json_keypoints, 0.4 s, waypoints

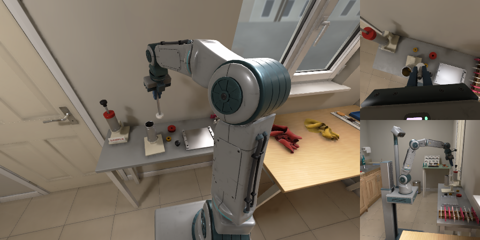R 572 164 350, 32 13 -94, 38 -93 0, 11. Base. Camera 6 137 685, 74 -12 -67, -16 -99 0
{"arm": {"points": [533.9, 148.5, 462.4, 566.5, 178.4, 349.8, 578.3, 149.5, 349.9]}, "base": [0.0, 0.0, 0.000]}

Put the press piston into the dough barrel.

{"arm": {"points": [513.8, 176.9, 473.8, 547.1, 203.7, 361.2, 555.8, 185.3, 361.2]}}
